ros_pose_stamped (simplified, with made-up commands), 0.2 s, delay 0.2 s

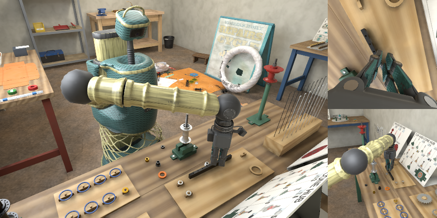R 804 -141 55, 2 1 -100, 60 -80 0, 13. Base. Camera 1081 -671 622, -63 57 -52, 67 74 0
pose: {position: {x: 0.8044, y: -0.1408, z: 0.0549}, orientation: {x: -0.949, y: -0.315, z: -0.009, w: 0.001}}
gripper: {position: 0.0130}
base: {forward: 0.0000, left: 0.0000, turn_left: 0.000}

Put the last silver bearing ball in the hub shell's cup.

pose: {position: {x: 0.8042, y: -0.1411, z: 0.0429}, orientation: {x: -0.949, y: -0.315, z: -0.009, w: 0.001}}
base: {forward: 0.0000, left: 0.0001, turn_left: 0.000}
